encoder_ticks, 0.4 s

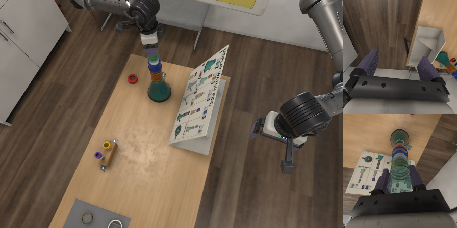R joints 75 52 -72 137 88 -101 145, 354 -200 350, -1 0 -100, -88 -47 1, 44. L joints 69 41 -51 94 74 -115 44, 561 277 388, 0 0 -100, 0 -100 0, 94. Torso joints 482. Base. Camera 828 97 991, -35 -18 -92, -37 93 -4
2897,2645,1232,3608,3054,899,3694,44,2830,2514,1471,3117,2893,738,2547,94,482,0,0,2048

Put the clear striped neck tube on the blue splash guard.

2883,2649,1225,3611,3032,911,3690,39,2830,2514,1471,3117,2893,738,2547,94,482,0,0,2048
